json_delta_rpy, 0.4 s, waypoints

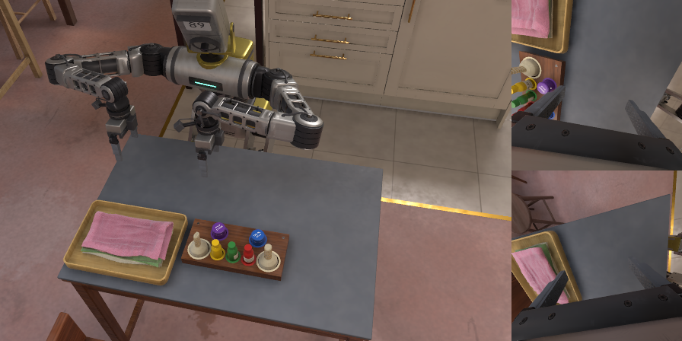R 355 -181 157, 14 2 -99, -98 -12 -14, 110. L 330 97 157, 15 1 -99, -98 -12 -15, 110. Base. Camera 1194 588 1300, -59 -23 -77, -33 94 -3

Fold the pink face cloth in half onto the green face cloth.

{"right": {"position": {"x": -1.2, "y": 0.5, "z": -0.1}, "rotation": {"roll": -0.1, "pitch": 0.3, "yaw": 0.0}}, "left": {"position": {"x": -1.9, "y": 1.0, "z": 0.3}, "rotation": {"roll": -0.3, "pitch": 0.7, "yaw": 0.0}}}
